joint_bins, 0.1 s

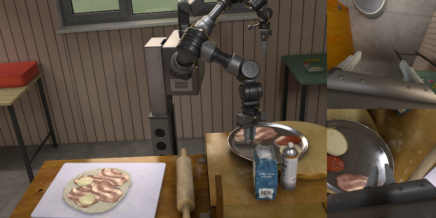R joints -19 128 -10 97 -53 32 -25, 392 -630 210, -1 0 -100, -71 -71 1, 19. L joints 139 36 -125 110 -74 35 157, 478 296 308, 0 0 -100, 0 100 0, 110. Torso joints 768. Base. Camera 378 -1934 978, -22 88 -43, 98 20 -9

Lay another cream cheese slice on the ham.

108 136 141 114 132 135 133 44 128 128 128 128 128 128 128 255 128 128 128 128
